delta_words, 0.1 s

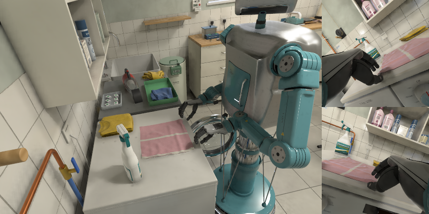R 74 671 927, -48 74 -48, -84 -54 1, 24, tips 15 27 124, 21 66 125, 4 66 125. L 122 671 717, -60 80 -3, 75 58 32, 24, tips 15 -27 124, 21 -66 125, 4 -66 125. Base. Camera 1555, -6 53 84, 99 10 0

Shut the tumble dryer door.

R right 10 up 10 away 4 tipaway 1 tipright 1 open 1t500500500i500500500m500500500 L right 10 up 9 tipaway 0 close 1t500500500i500500500m500499500
